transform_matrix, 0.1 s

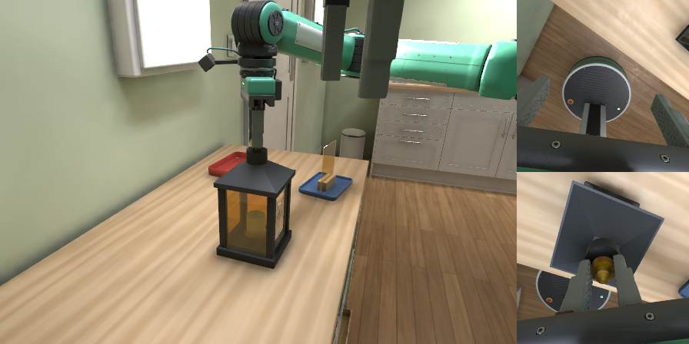R 641 -274 250, 1 0 -100, 10 -99 0, 23. L 577 51 403, 0 0 -100, 0 -100 0, 110. Camera 686 372 434, -7 -93 -37, -100 7 1
right matrix: 0.995 0.101 0.007 0.641 0.101 -0.995 -0.001 -0.274 0.007 0.001 -1.000 0.250; gripper: 0.023
left matrix: 1.000 0.001 -0.002 0.577 0.001 -1.000 0.001 0.051 -0.002 -0.001 -1.000 0.403; gripper: 0.110

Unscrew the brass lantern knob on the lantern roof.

right matrix: 0.922 0.388 0.000 0.638 0.388 -0.922 -0.004 -0.274 -0.002 0.004 -1.000 0.251; gripper: 0.014
left matrix: 1.000 0.000 -0.001 0.576 0.000 -1.000 0.001 0.051 -0.001 -0.001 -1.000 0.403
